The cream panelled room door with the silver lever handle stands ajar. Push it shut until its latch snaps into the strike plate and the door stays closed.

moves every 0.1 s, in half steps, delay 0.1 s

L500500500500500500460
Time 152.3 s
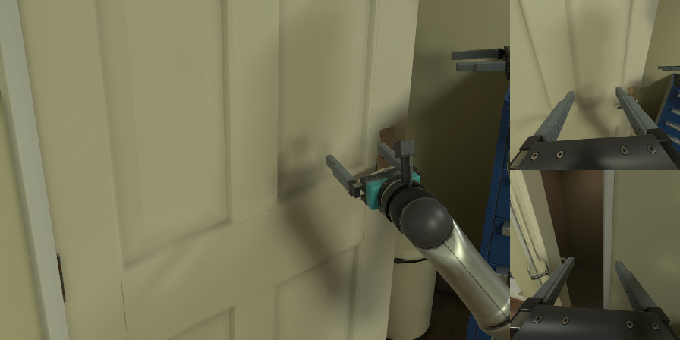C531 R604681670401507508509514599080e685705607 L538670550468508594594493533080e605713489

L499506513494502496460
L497514532483508492460
L495520548474510490460
L497524556469510490460
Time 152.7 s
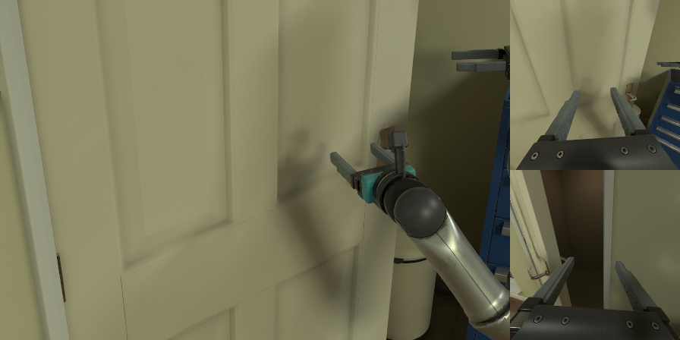C531 R604681670401507508509514599080e685705607 L537673557473520594595492529051e597711485

L498524560466510489460
L498524560466510489460
L500522559465508491500
L504522562465506491500e394454523
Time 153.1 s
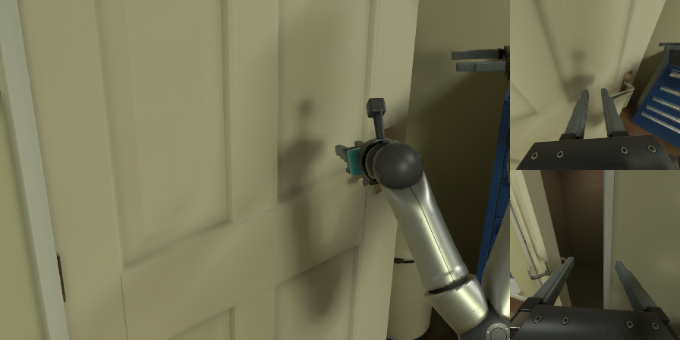C531 R604681670401507509509514599080e685705607 L537678570482544588597491524015e576702482

L504520564464504494500e395456549
L508518567463502495500
L513514573463498497500
L518508580467496500500
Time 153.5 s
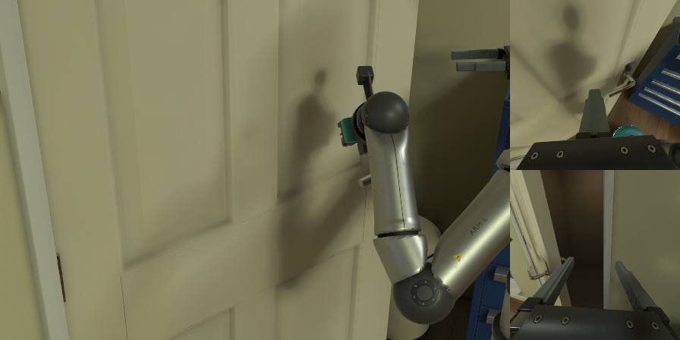C531 R604681670401507509509514599080e685705607 L538682585485567573596493526000e554692497

L517504578472494502500e432448603
L510500570481492502500e450448579
L496500554488494503500e466454552
L488500541492496501500e480466533
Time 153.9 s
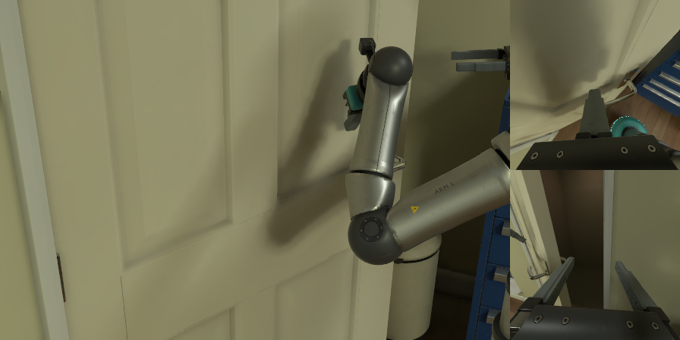C531 R604681670401507509509514599080e685705607 L540682600481578560595499531000e543681515

L477500537496496502500
L470500540499496503500
L458500554501494506500
L447500563501492508500
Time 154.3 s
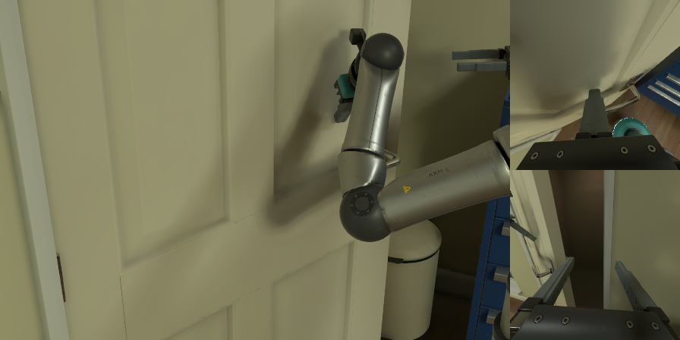C531 R604681670401507509509514599080e685705607 L533683608477579557594502535000e541677522

L444500565504492509500
L442498561506490513500
L439498560508490514500
L438498558509490516500
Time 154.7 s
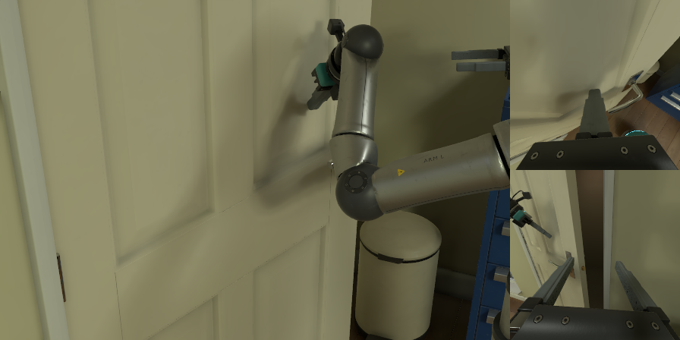C531 R604681670401507509509514599080e685705607 L521683622466575558590508542000e541675531

L436498557510488517500
L434500554510488517500
L431500551512490517500
L430498549512490517500
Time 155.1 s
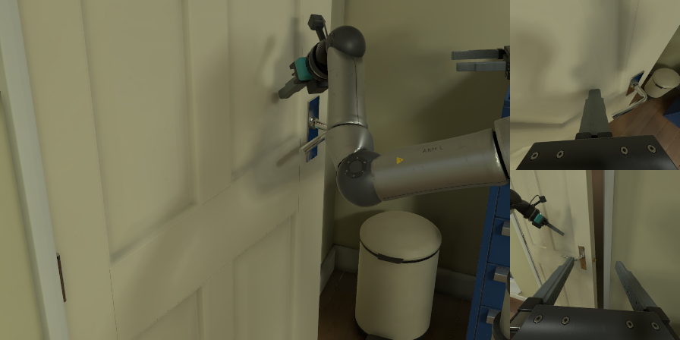C531 R604681670401507509509514599080e685705607 L506683633453565559585516550000e542673538

L431498546509490516500
L436500542507492515500
L441500535505494511500
L447500528506496508500
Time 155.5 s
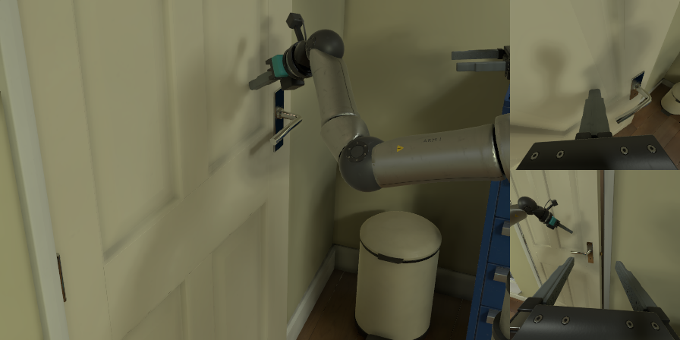C531 R604681670401507509509514599080e685705607 L492683642443557559580522556000e543670546

L455500522505498506500
L461500520502498505500e501476522
L466500517e500472520
L471498513501498502500
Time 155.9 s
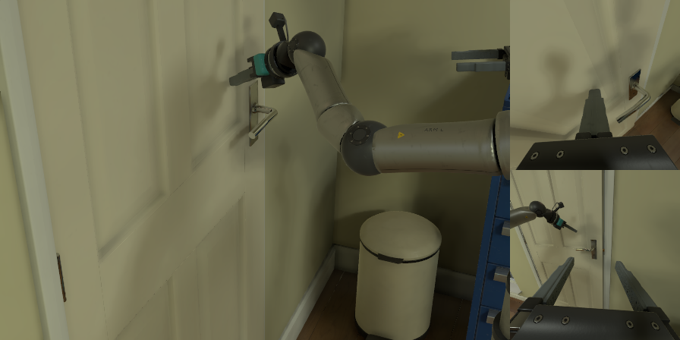C531 R604681670401507509509514599080e685705607 L483683647440554559578524558000e544666551

L474500511
L474502511
L473502512
L464502516
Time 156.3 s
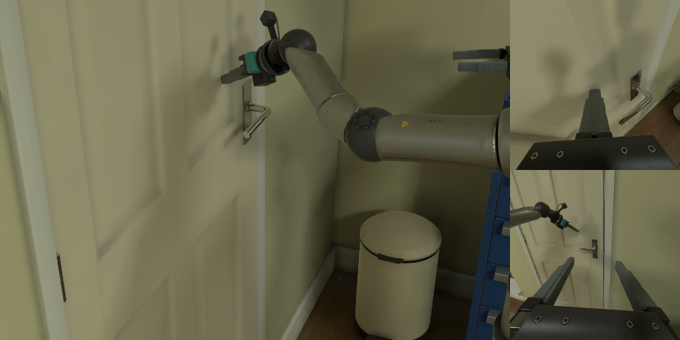C531 R605680670401506509509513599080e685705607 L480683648440555559578524558000e545663555

L462502517
hold
hold
L496504502500500500505
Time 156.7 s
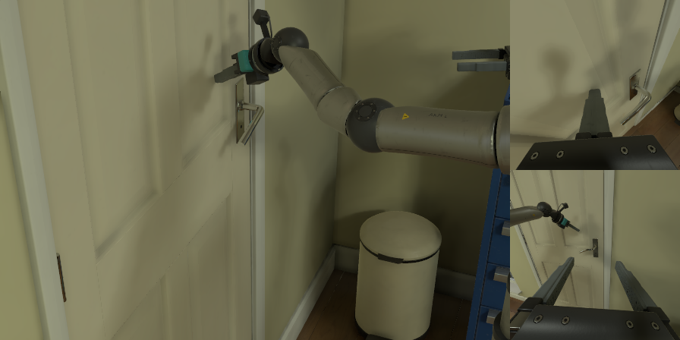C531 R605681670401507509509513599080e685705607 L477683649440554559578524558000e546661557

hold
L495502502
hold
hold
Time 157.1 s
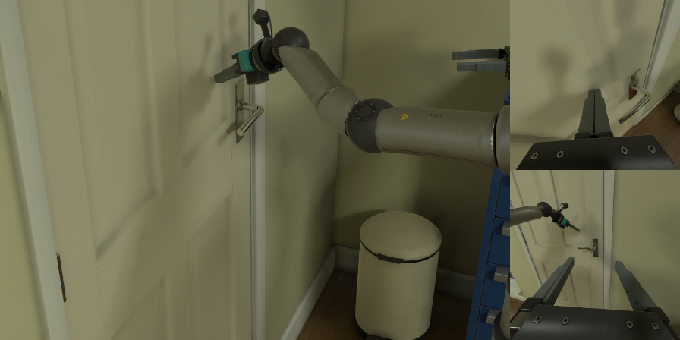C531 R605681670401507508509514599080e685705607 L477683649440555558578524558000e546661557

hold
L497502499
hold
L503502497
L529502487
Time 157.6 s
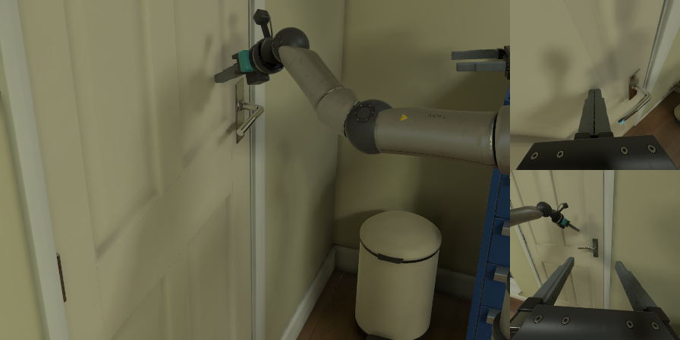C531 R604681670401507508509514599080e685705607 L477683649440555559578524558000e546661556

L558502474500500500540
L580502464500500500540
L589502460500500500540
L592502461499500498540
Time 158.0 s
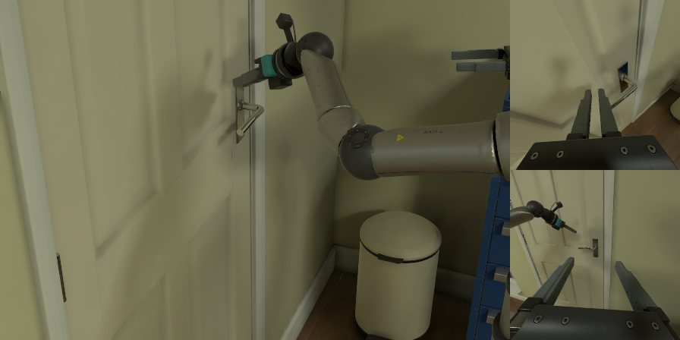C531 R604681670401507508509514599080e685705607 L493683643440554559578524558022e543670545

L588502463499500498540
L572502470500500500540
L552502479500500500540
L526502489
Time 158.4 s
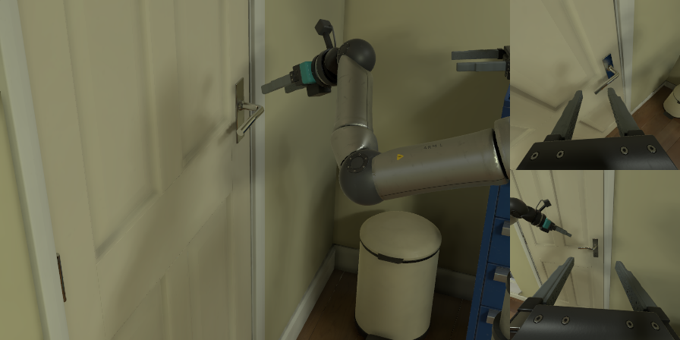C531 R604681670401507508509514599080e685705607 L508683636440554559578524558058e543676539

L509500496
hold
L500500500
hold
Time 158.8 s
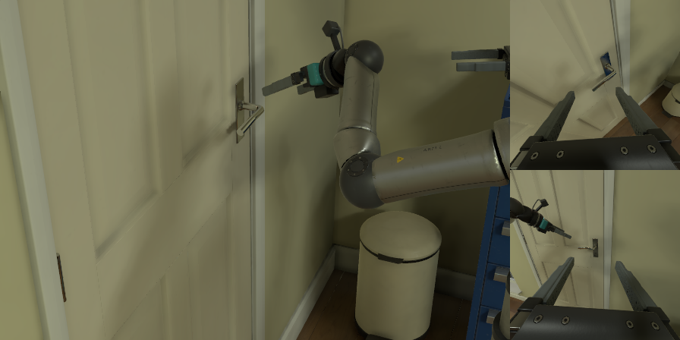C531 R604681670401507508509514599080e685705607 L509683636440554559578524558080e543676539

hold
hold
hold
hold
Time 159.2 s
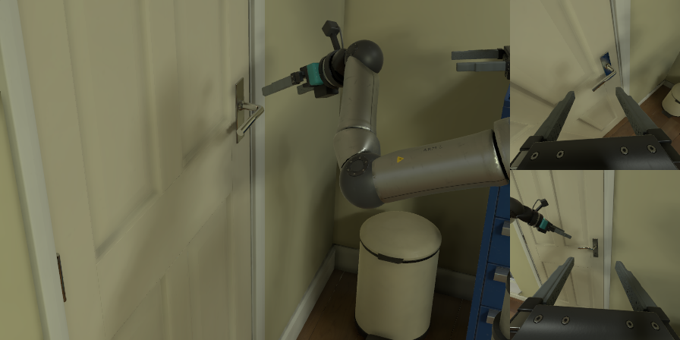C531 R604681670401507508509514599080e685705607 L509683636440554559578524558080e543676539

hold
hold
hold
hold
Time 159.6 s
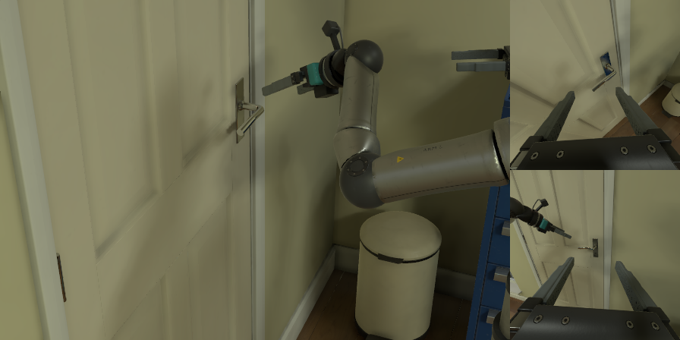C531 R604681670401507508509514599080e685705607 L509683636440554559578524558080e543676539

done
